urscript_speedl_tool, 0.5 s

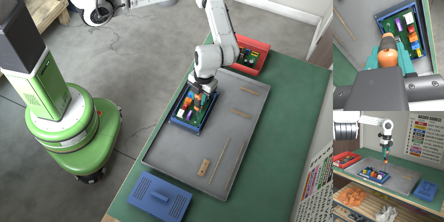R 118 980 632, -3 100 -4, -78 0 63, 31. Base. Camera 1187, -1 86 51, 100 1 0

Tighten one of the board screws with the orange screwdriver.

speedl(in_tool([0.007, 0.008, 0.000, 0.08, 0.00, -2.12]), a=5)
rq_move(255)
set_base([0.000, 0.000, 0.000])
